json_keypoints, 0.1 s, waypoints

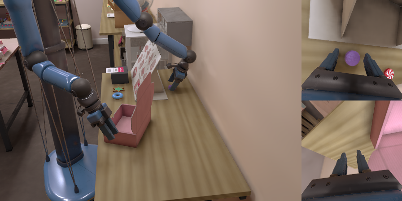R 546 -187 891, 46 20 -87, -39 92 0, 30. L 374 475 801, -46 -9 -88, -63 73 25, 72. Base. Camera 1249 -803 1569, -55 67 -50, 78 63 -1
{"right": {"points": [491.2, -210.8, 994.6, 556.0, -210.0, 890.6, 536.7, -164.3, 890.7]}, "left": {"points": [429.5, 486.3, 906.6, 344.8, 509.0, 812.5, 403.1, 441.3, 789.0]}, "base": [0.0, 0.0, 0.000]}

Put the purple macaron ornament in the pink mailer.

{"right": {"points": [490.9, -210.5, 994.6, 556.0, -209.8, 890.8, 536.9, -164.1, 890.9]}, "left": {"points": [413.7, 504.2, 898.1, 343.7, 516.9, 791.6, 402.5, 450.2, 782.6]}, "base": [0.3, -0.4, 0.000]}
